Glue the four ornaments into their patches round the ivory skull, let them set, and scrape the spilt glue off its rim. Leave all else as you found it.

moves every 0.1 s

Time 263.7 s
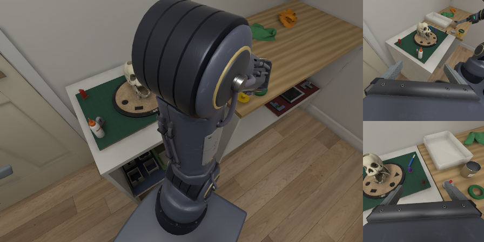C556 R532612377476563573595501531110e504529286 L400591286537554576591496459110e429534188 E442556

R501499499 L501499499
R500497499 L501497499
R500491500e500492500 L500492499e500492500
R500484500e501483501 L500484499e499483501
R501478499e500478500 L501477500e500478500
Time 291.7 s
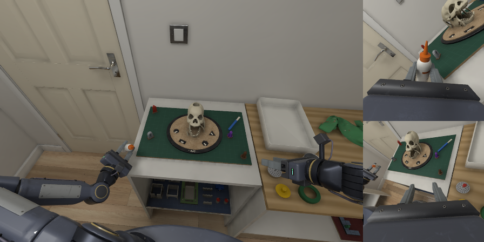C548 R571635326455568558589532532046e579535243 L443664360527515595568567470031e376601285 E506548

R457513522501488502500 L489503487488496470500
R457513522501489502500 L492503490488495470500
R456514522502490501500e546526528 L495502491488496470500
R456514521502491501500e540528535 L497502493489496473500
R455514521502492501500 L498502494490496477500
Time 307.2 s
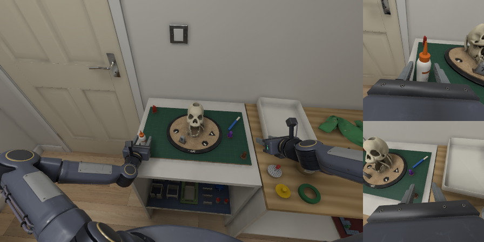C548 R585650359487567573598500518044e612556263 L455674378510527596599501489054e386616306 E506548

L498492484e497491496
L498487479499499499497
L499479480497498498500
L499471486495498496500
L498464498492496495497
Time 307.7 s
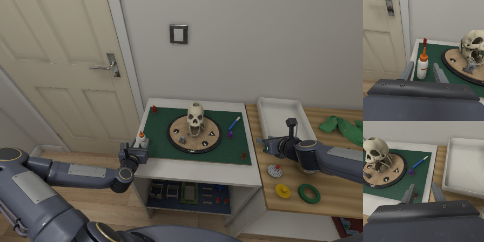C548 R585650359487567573598500518044e612557263 L455667370509530595600498491051e384606303 E506548

L498460509489494495500
L497462520486491495497
L495468528485488496500
L494475535485486497497
L493484538485484498500
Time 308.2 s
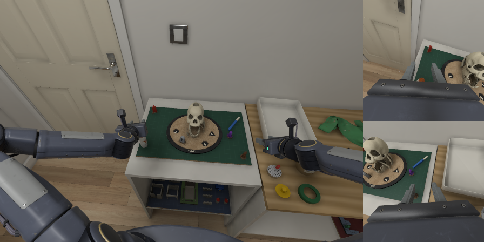C548 R585650359487567573598500518044e612557263 L453648380498550586599490509042e395576302 E506548

L494493543485482499500
L496500544486481500500
L499508543488480500500
L503514542489479500500e537530545
L507520539491479500500e542536544
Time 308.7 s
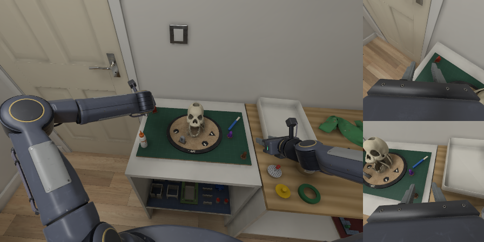C548 R585650359487567573598500518044e612557263 L451647404472570565589494545042e413580321 E506548

L511524536493479500500e549538540
L515527533494479500500
L519528528496480499500
L520527522498482499500
L519524517499485499500
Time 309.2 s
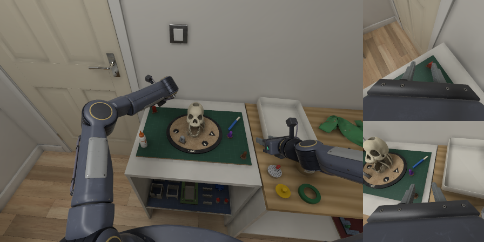C548 R585650359487567573598500518044e611556262 L460661424452578540564500577042e443600338 E506548

L514518510500489500500
L507511504501494500500
L502505501501497500500
hold
hold
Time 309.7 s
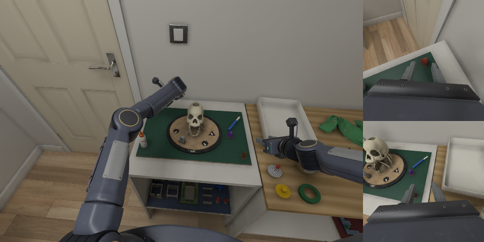C548 R585650359487567573598500518044e611556262 L465667427448578534555500584042e456608340 E506548

hold
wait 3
L498500499
hold
hold
hold
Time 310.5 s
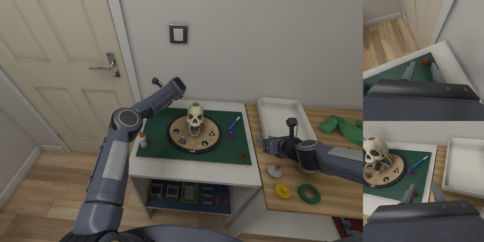C548 R585650359486567573598500518044e611556262 L464667427448578534555500584042e456608340 E506548

L498503500
L496507502500500500489
L492512504
L491515506
L490516506
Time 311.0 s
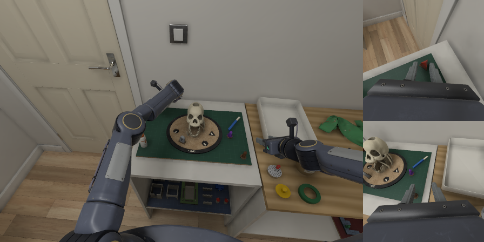C548 R585650359487567573598500518044e611556262 L462672430448578534555500584031e457613341 E506548

L492513504
L493510502
L495505501
hold
hold
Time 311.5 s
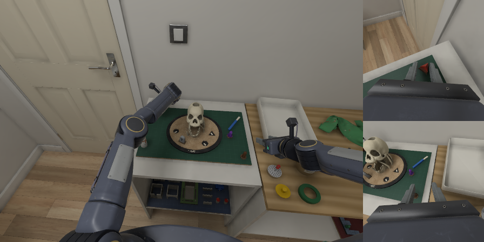C548 R585650359487567573598500518044e611556262 L459677431448578534555500584031e459617340 E506548

L500499499500501500469
hold
hold
hold
hold
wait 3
